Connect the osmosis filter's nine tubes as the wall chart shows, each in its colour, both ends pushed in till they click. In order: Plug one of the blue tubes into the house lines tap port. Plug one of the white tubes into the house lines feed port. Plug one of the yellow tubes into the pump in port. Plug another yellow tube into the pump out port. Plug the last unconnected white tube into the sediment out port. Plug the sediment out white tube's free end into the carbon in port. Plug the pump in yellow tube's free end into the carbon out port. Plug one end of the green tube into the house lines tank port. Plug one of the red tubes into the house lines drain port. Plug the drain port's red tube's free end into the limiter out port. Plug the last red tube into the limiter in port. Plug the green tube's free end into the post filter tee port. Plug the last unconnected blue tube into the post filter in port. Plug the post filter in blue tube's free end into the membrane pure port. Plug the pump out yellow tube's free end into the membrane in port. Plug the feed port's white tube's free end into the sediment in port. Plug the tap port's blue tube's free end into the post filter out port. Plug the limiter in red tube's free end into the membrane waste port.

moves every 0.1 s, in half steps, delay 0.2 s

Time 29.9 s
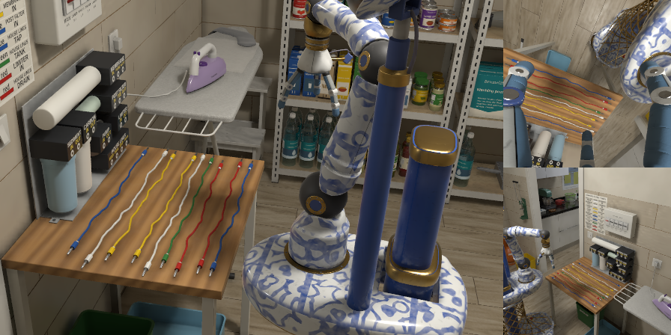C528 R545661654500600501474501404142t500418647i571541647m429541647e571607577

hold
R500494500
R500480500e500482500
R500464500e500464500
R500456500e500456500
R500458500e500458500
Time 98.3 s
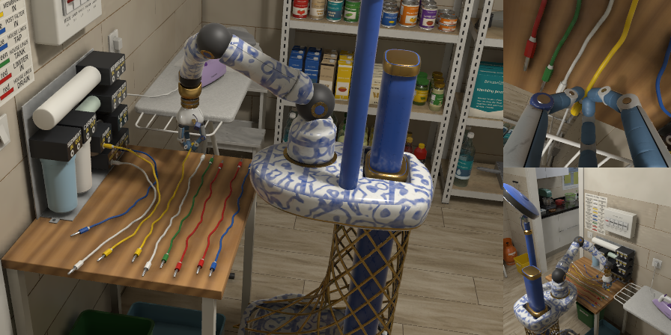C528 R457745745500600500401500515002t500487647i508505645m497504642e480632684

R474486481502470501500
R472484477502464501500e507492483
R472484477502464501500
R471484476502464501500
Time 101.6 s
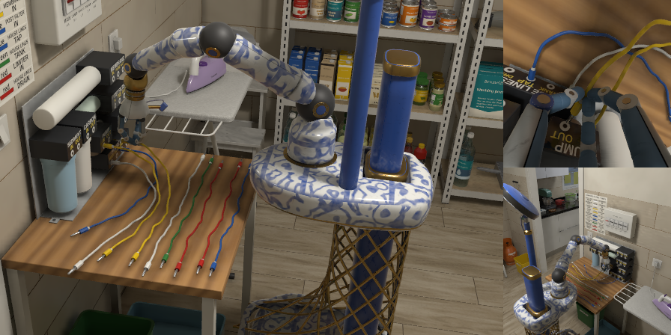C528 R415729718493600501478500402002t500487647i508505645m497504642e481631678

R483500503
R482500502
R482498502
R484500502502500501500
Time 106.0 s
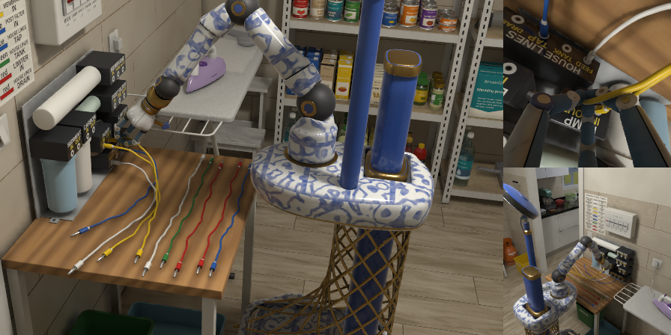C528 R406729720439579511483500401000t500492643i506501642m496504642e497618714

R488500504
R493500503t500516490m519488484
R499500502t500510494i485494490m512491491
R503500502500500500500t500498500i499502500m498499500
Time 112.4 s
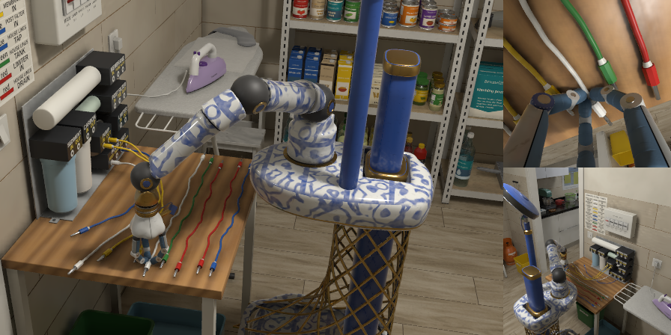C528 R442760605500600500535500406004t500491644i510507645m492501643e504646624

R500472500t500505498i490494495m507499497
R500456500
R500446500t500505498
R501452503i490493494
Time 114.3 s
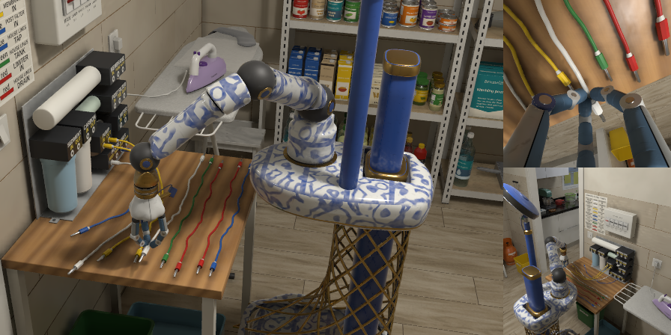C528 R442746605500600500535500406003t500491645i510507646m493500643e507638627

hold
R497494505500504500500
R494490513499510502500
R489482524499518502500
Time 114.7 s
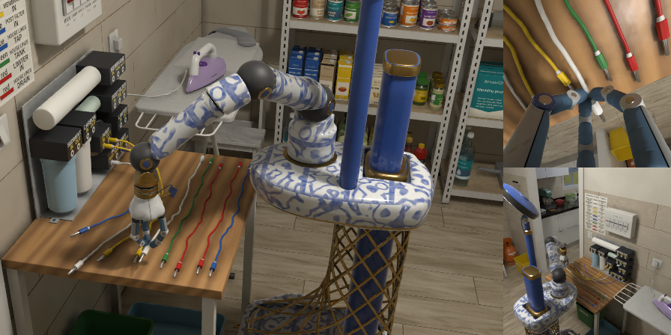C528 R442746605500600500534500406003t500491645i510507646m493500643e507637627

R484474535499524502500e502486508
R478470543499530502500e501484510
R477468545498534503500e500480514
R478466548498534503500e499480516
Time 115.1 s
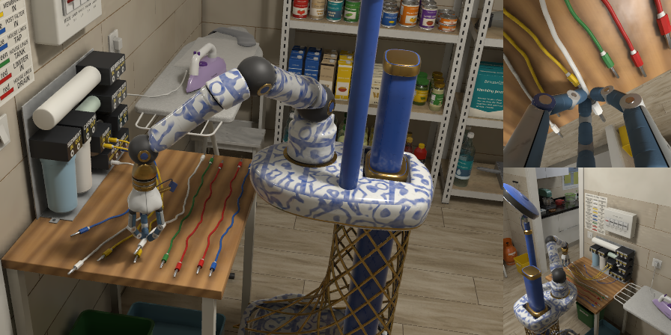C528 R438741613499600499516499401003t500491645i510507646m493500643e507634629

R478466548499534502500
R476464547499536502500
R478466548498536503500i489493494
R477466549498534503500
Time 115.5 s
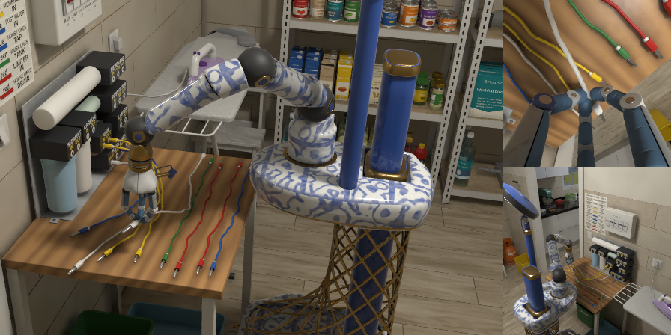C528 R434734622496600498493498400003t500491645i511507646m493500643e507630633

R476466547499534502500
R476466547499534502500
R476464547499536504500e499492509
R478464548499536504500e497494508
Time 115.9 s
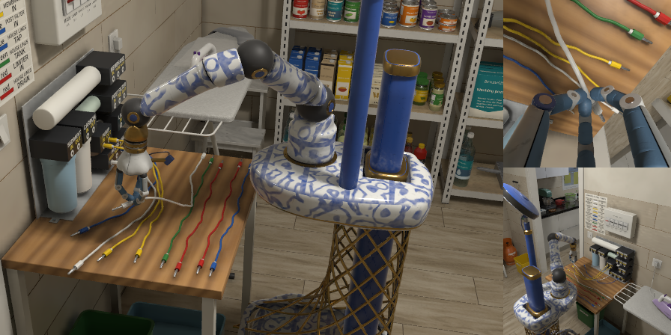C528 R428726632494600498466496406003t500491645i510507646m493500643e506627637

R476466547498534503500e493496510
R475466548498534503500
R476466547499536502500
R479466546499536502500
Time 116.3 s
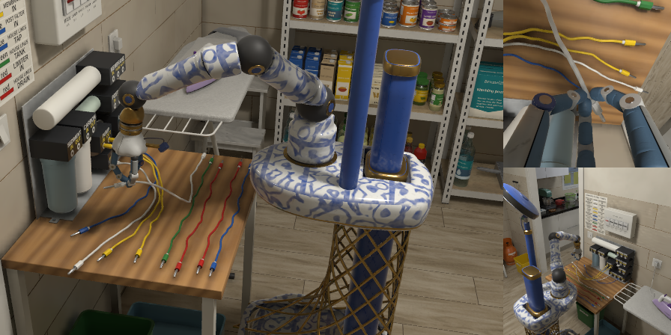C528 R423719643491600499442494419003t500491645i510507646m493501643e505625639

R478466548498534503500
R476466547498534503500
R475468546498534503500i489493494
R473474540499530502500
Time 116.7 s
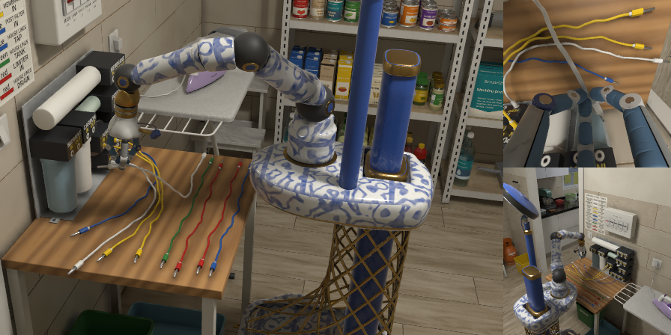C528 R418711654489599500423491437003t500491645i511507646m493501643e502624642

R472482534501524503500
R469494525501516503500
R468502515499508502500e474524507
R477506509
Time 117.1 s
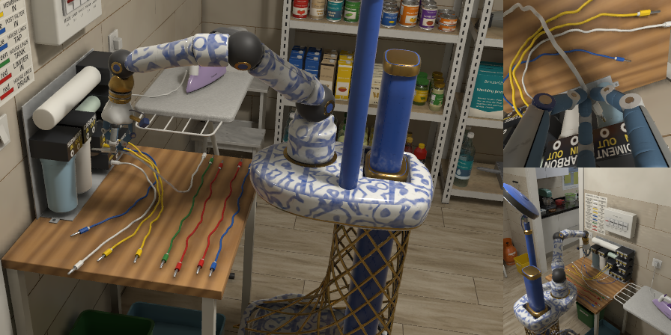C528 R411706662487599502411489455003t500491645i511507646m493500643e497627645

R485506504
hold
R498500499
hold
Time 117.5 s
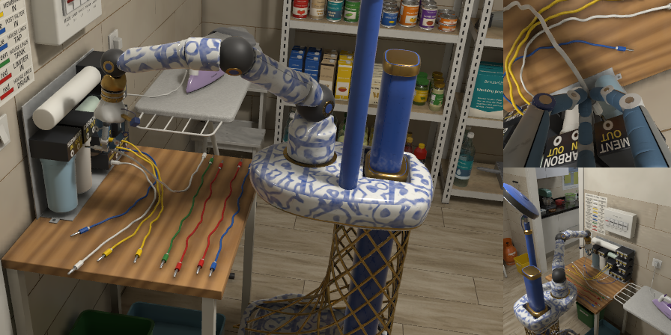C528 R407707664487599502410489457003t500491645i511507646m493500643e494630646

R500500500
Rt500507497i488492493m508499497
R496500502500502500500t500508496i487491492m509498495
R492500502i486491492
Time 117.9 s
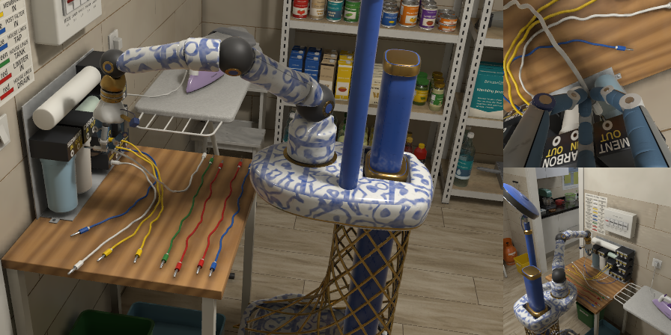C528 R407708664487599502410489457003t500491645i511507646m493501643e494630646

R487500501m509498495
R484498502
R483498503
R483500503
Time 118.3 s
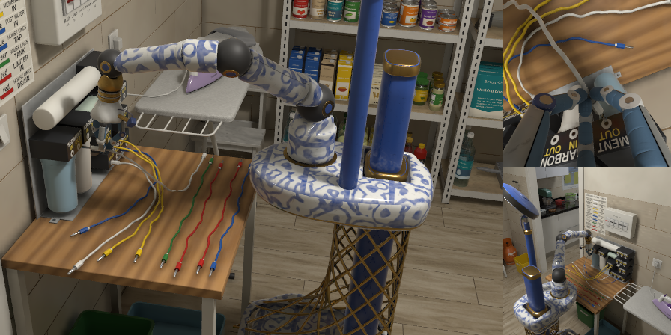C528 R404707664487599502410489458002t500491645i510507646m494500643e492632648

R483500503
R482500502
R483500503
R489500502500500500500
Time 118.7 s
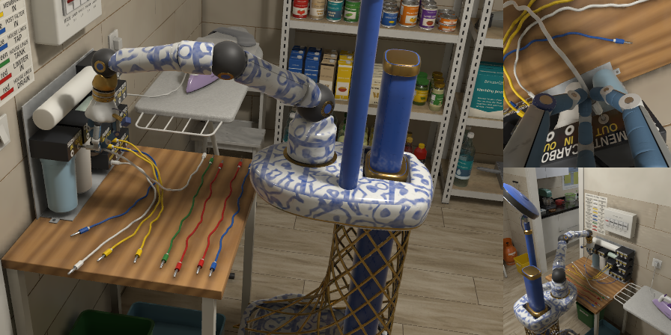C528 R400708664487599502410489458002t500491645i510507646m494500643e488635650

R492498502t500505497i490494494m505501498
Rt500497500i498499498m497505502
Rt500492501i504502500m492509504
Rt500492501i504503500m490510504
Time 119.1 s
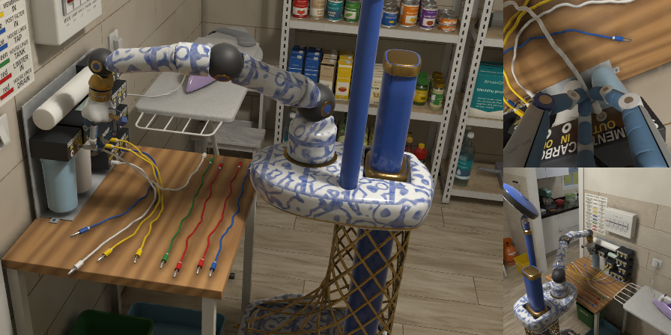C528 R399708665488599502410490458003t500490645i511506646m494500642e487636651

Rt500494501i504503500m491510504
Rt500498501i502502501m493509504
R498500499m496506502
R500500500501502503500
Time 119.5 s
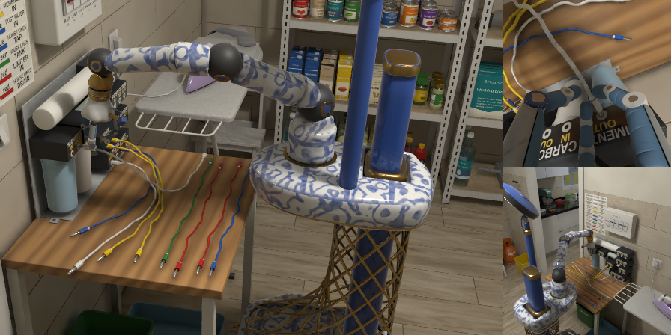C528 R398708665487599502410489458020t500482646i515509646m484509647e487636651

R504502498502502516500
R509502497503502528500m500502500
R514500497504504534500m501501500
R514502497504504534500m503500500e560464461
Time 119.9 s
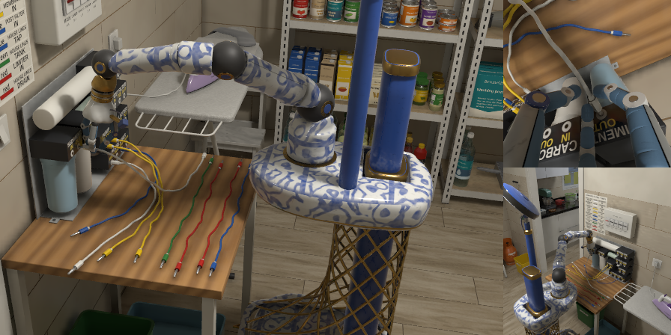C528 R399708665476597503411479459023t500482647i515509647m481512648e493631647

R514504497504504534500m503499499
R514504497506504535500m504497499
R514502497506504535500
R512502496505504532500m503497499
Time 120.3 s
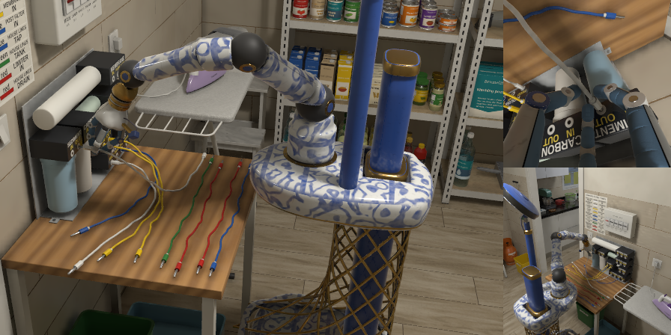C528 R401708664452587507418458461022t500482647i515509647m483511648e505623640

R510502499504504519500
hold
hold
hold
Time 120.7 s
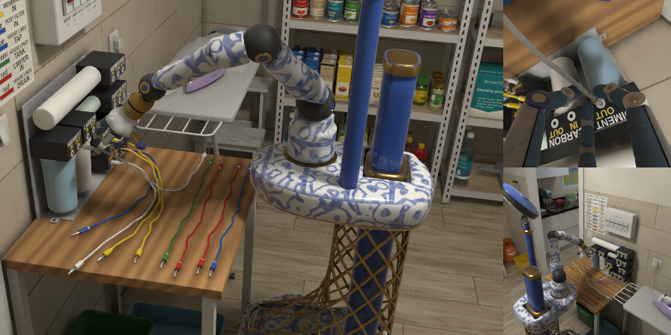C528 R402708664439579510425447462019t500482647i515509647m485509647e510619641

hold
Rt500503500i497498500m502499500
Rt500507497i492495496m508495496
R500500500t500503500i498498500m502499500
Rt500507497i492495496m508495496
Rt500501501i500500501m499500502
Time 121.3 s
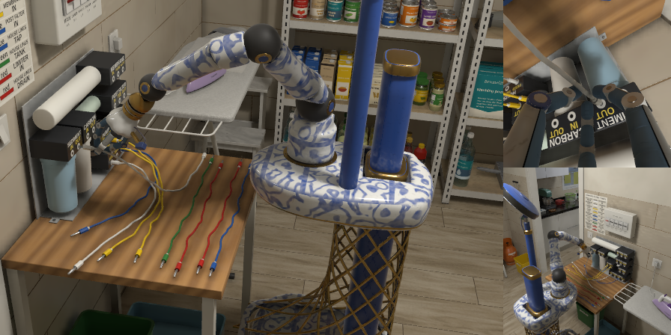C528 R402708664439579510424447462010t500486646i511507646m489506645e510619640

Rt500504501i497498501m502499502
Rt500499501m501500502
Ri496497500m503498500
Ri495497500m505497500
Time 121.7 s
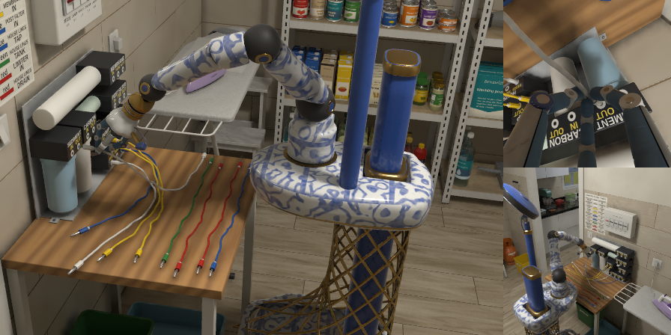C528 R402708664439579510424447462008t500487648i511507647m491505647e510619640

Ri494497499m505497500
Ri498500499m506497500
Rm507497499
Rt500508497i489496495m509496495
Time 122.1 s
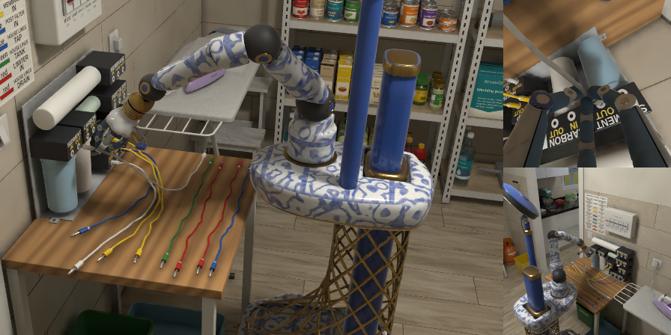C528 R402708664439579510425447462007t500484648i510504648m493503648e510619640

Rt500518491i477489486m520489485
Rt500526484i467483474m529483473
Rt500526483i465482471m532482470
R497502501
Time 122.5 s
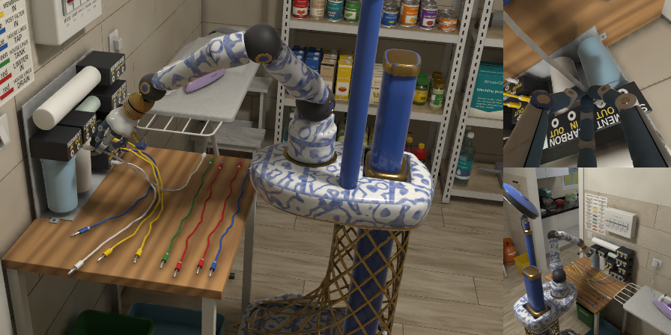C528 R402708664439579510425447462003t500488646i510504648m495502648e510619640

R494500501t500521486
R489498502
R482498505
R477498506i467484473
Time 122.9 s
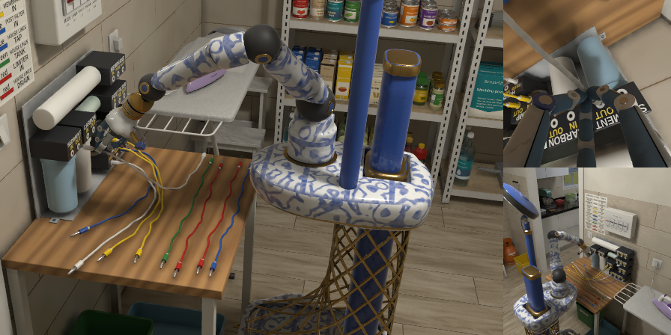C528 R401708664439579510425447462000t500491645i509502647m495500647e510620640

R475500505t500522486
R472500506
R468500505m530486473
R467502507
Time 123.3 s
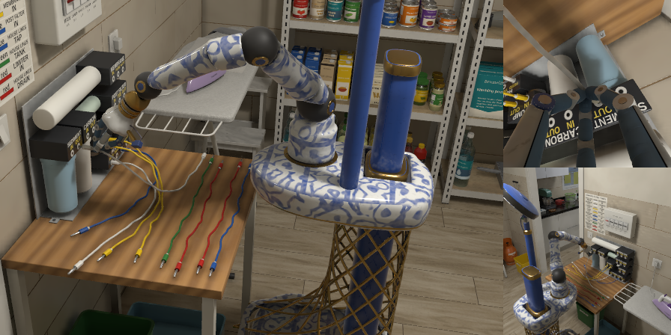C528 R399707664440579510424447461000t500490645i508500646m496499646e507622640

hold
R486500503
hold
hold
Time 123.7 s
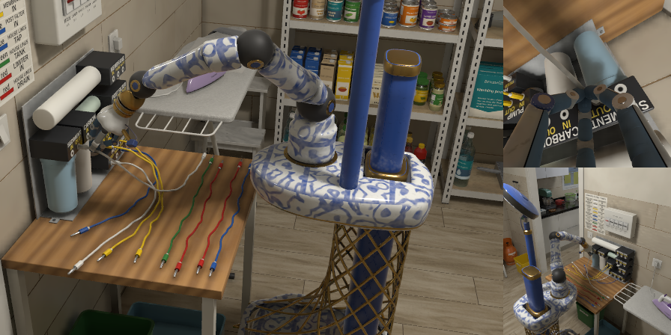C528 R396707665440579510424448462000t500489646i508499646m496498646e506623640

R492502502
R496502502m529487474
R502502501t500516490i476492483m520492483e506498499
R504502501t500502497i494502495m502503495e507498497
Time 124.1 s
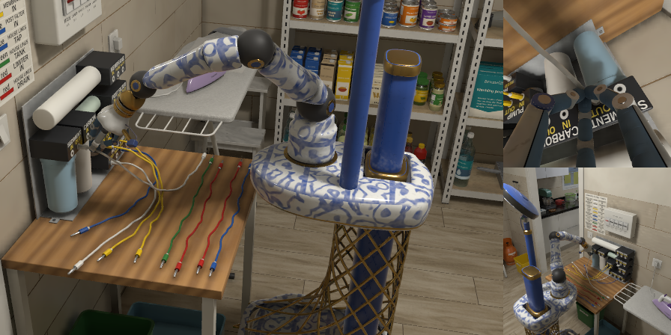C528 R397707665440579510424447462000t500489646i508499646m496498646e506622641

R503500499t500492501i507510500m488510500e504498498
Rt500489502i509511501m486511502e503498499
R503496499t500488503i508511501
R508492498t500491502i505505501m493504502
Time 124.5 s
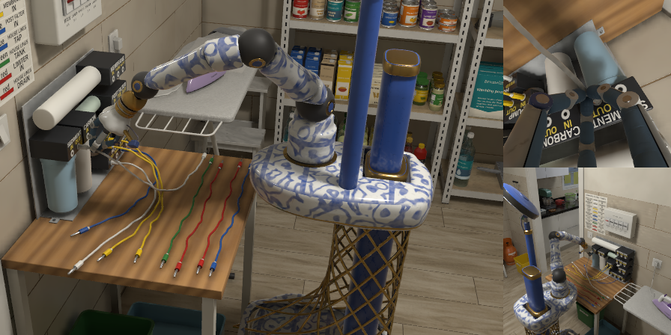C528 R397707665439579510424447462012t500485645i513506646m489506645e507622640

R521478497t500498500i501501500m498501500
R537464495t500501500
R549460499498500499500t500503500
R553466507498502496500t500502500i500499500e548470500
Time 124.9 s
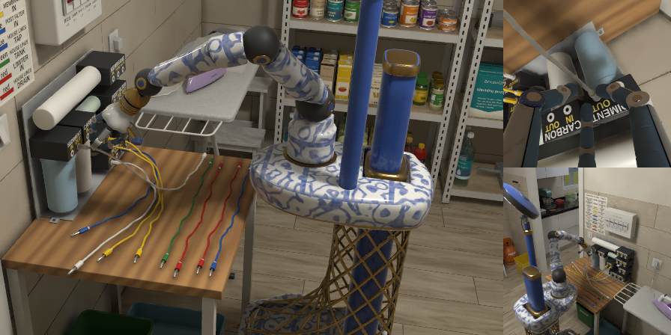C528 R402702664439579510425447461026t500478647i518511646m483510647e512618640

R552488530497506493500e533478505
R552510549495510489500
R550526562494512487500
R550534569494512484500
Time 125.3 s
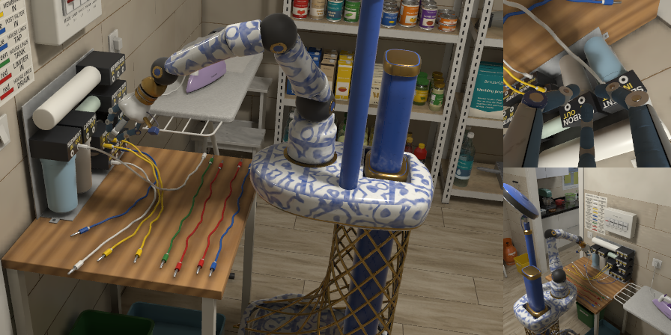C528 R414699670443581510421449466024t500480647i518510646m483510646e520611643

R551536572494512484500
R552536573494512484500e484492528
R552534570494512484500e482496527
R551536572494512484500e478498529
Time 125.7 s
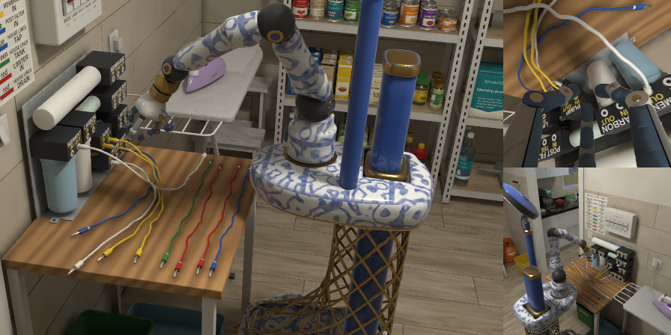C528 R425707686453588511413457476024t500480647i518510646m483510646e518608650

R551536572494512484500e473500530
R551534572494512484500e471502529
R551534572494512484500e467506531
R551536572494512484500e465510532
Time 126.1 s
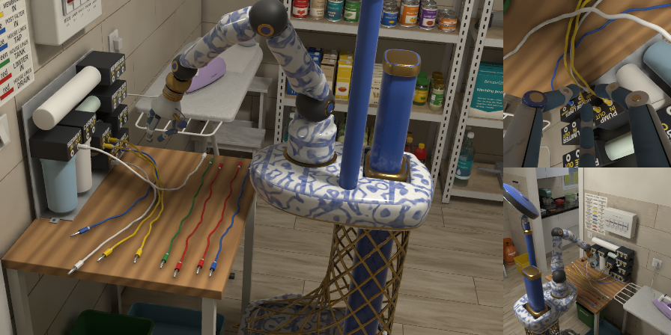C528 R437715702465593510407466486024t500480647i518510646m483510646e513607658

R549536571493512486500e462512532
R552536570494512484500
R551534572496512485500
R551534572496512485500
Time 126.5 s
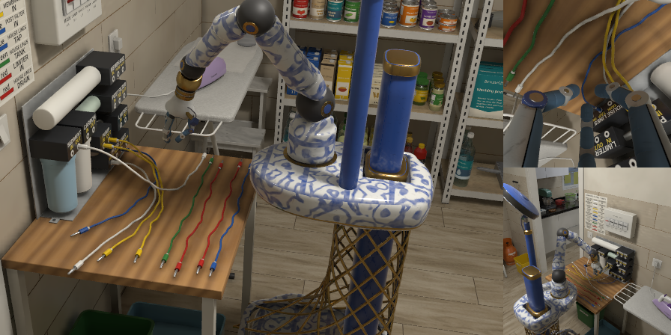C528 R449724718477597508403477496024t500480647i518510646m483510646e504610666

R549534571494512484500e455528539
R549534574493512486500e452534543
R549534574494512487500
R549534571496510485500
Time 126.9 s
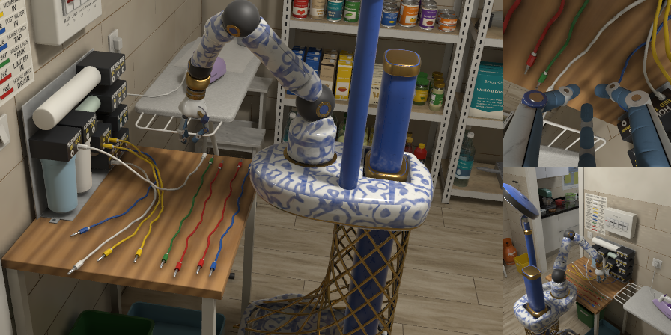C528 R460732734488599504401488506024t500480647i518510646m483510646e494615676

R544536563494510487500
R537538553495508489500
R522532532500504493500
R510522514502502497500
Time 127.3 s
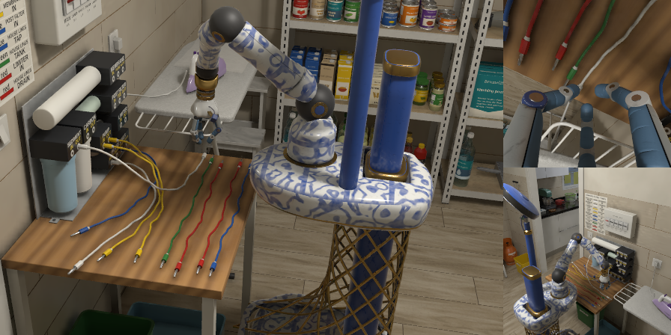C528 R471740748498600500401498514024t500480647i518510646m483510646e486623688

R502510504500502500500
hold
R500500500
hold
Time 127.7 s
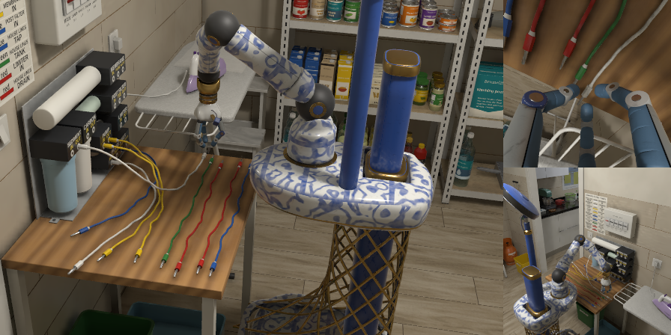C528 R472743750500600500401500515024t500480647i518510646m483510646e484626690

R500502500
R494510501e491512496
R489520502
R482532502501500498500
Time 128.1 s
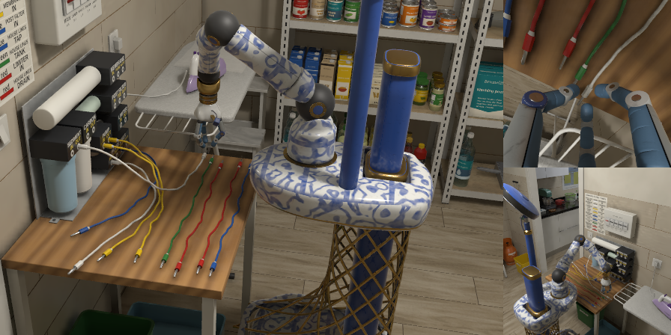C528 R471744750500600500401500515024t500480647i518510646m483510646e484627690

R478540504
R483538503
R491530503
R494526501
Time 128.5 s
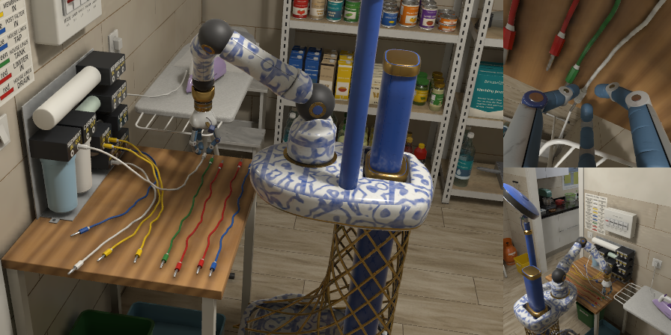C528 R468752751501600500401501515024t500480647i518510646m483510646e479633692

R497522501
R500518500
R502512501t500503500i498499500m502499500
R500510500t500505500i496498500m504498500
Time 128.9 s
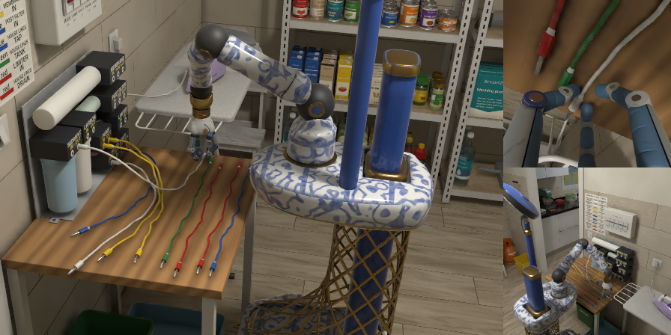C528 R467758751500600500401500515024t500480647i518510646m483510646e478636694

R500510500t500505500
Rt500501500i499500500m501500500
R500504500t500507497i492496496m508496496
Rt500514493i483490490m517490490
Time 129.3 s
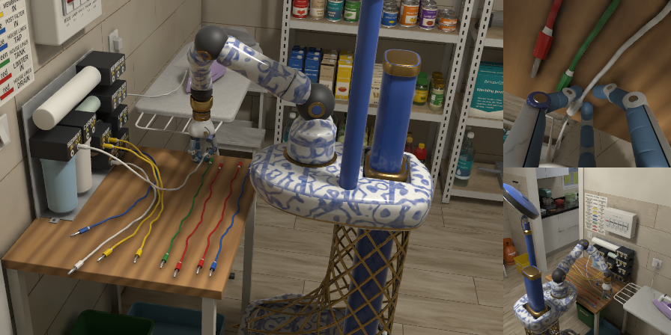C528 R467759751500600500401500515017t500484647i514508646m486508647e477637694

Rt500520489i476486484m524486484
Ri480488486m518488487
hold
Rt500516492i485491490m510491493
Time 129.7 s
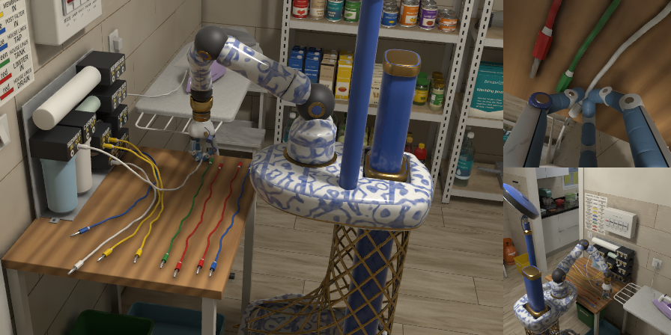C528 R467760751500600500401500515001t500488645i507505643m498505641e477638694

R502498501t500517490i482489487m512490490
R500488500t500515492i485491490m509491493e501496491
R500472500t500513493i486491491m507492494e504488486
R501456498t500508496i493496496m501496499
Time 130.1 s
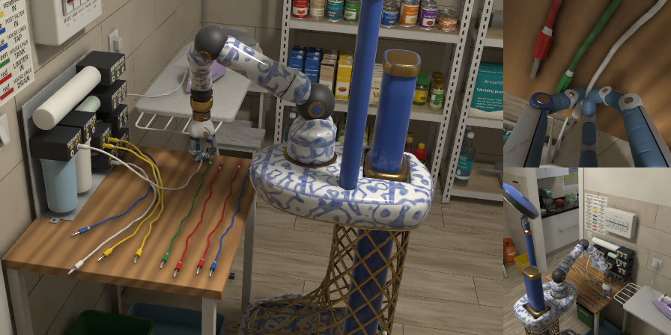C528 R467758751500600500401500515002t500488645i508505644m498505641e477637694

R501446498t500507497i494496497m500496500
R500454500t500509496i493495496m502496499
R500466500t500511495i490493494m505494497
R500482500t500510495i491494495m503495498
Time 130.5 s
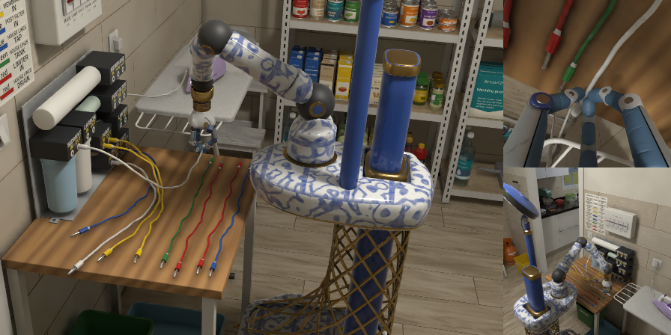C528 R467748751500600501401500515003t500488646i508505644m497505642e481631690

Rt500509496i493495496m502496499
hold
hold
hold
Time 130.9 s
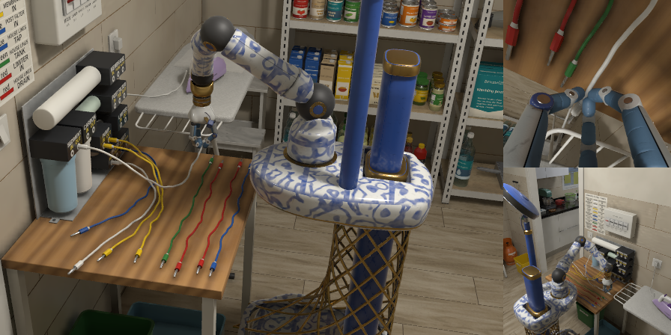C528 R467746751500600500401500515002t500488646i508505645m497505642e482629690

hold
R494496494500494500500
R489490483500490500500
R479482470502484501500
R472476460502476501500e513484463
